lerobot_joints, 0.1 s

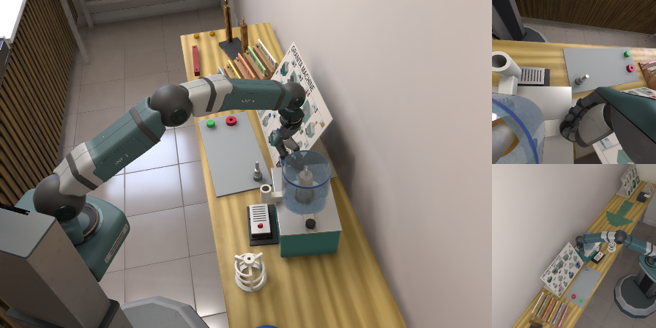R joints 43 60 56 65 -111, 510 -466 961, -22 -56 -80, 29 74 -60, 11, tips 15 34 124, 24 59 125, 6 60 126. Torso joints 692. Base. Camera -386 -654 1954, 63 25 -74, 31 -95 -6
{"j1.pos": 42.7, "j2.pos": 59.8, "j3.pos": 55.7, "j4.pos": 64.5, "j5.pos": -111.3, "grip.pos": 11, "thumb_x.pos": 14.9, "thumb_y.pos": 33.7, "thumb_z.pos": 124.0, "index_x.pos": 24.0, "index_y.pos": 58.8, "index_z.pos": 125.4, "middle_x.pos": 6.1, "middle_y.pos": 60.4, "middle_z.pos": 125.6, "t1.pos": 692.3, "forward.pos": 0.0, "left.pos": 0.0, "turn_left.pos": 0.0}

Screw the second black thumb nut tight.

{"j1.pos": 43.2, "j2.pos": 65.4, "j3.pos": 45.0, "j4.pos": 68.8, "j5.pos": -81.5, "grip.pos": 0, "thumb_x.pos": 15.6, "thumb_y.pos": 41.3, "thumb_z.pos": 122.2, "index_x.pos": 23.6, "index_y.pos": 56.4, "index_z.pos": 125.2, "middle_x.pos": 6.1, "middle_y.pos": 57.2, "middle_z.pos": 124.5, "t1.pos": 692.1, "forward.pos": 0.0, "left.pos": 0.0, "turn_left.pos": 0.0}
